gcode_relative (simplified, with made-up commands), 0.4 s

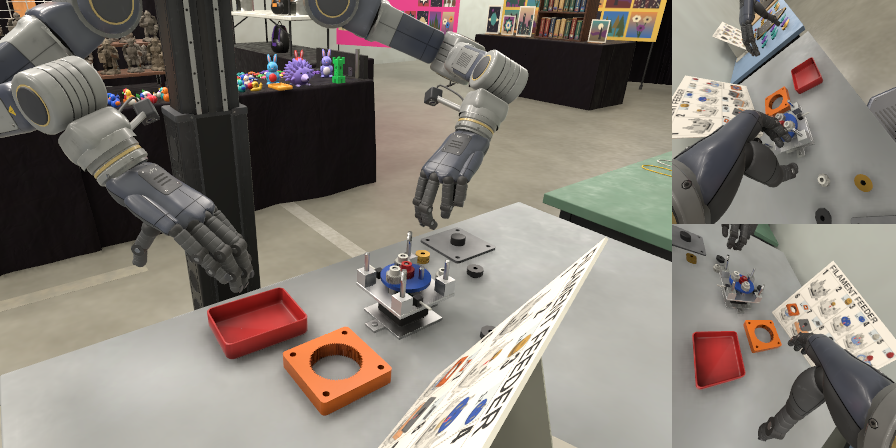R 439 -219 168, 0 0 -100, 73 68 0, 96, tips 15 -23 117, 21 117 117, 4 117 119, -13 118 115, -28 113 96. L 448 184 142, 0 0 -100, -21 98 0, 33, tips 15 -23 125, 24 -71 126, 7 -70 125, -10 -40 66, -22 -39 60. Base. Camera 955 -346 472, -75 49 -44, 55 84 0

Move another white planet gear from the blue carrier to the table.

T2 G91 G1 X7.2 Y-42.9 Z13.8 A-0.5 B-0.1 C-15.9 S32.9
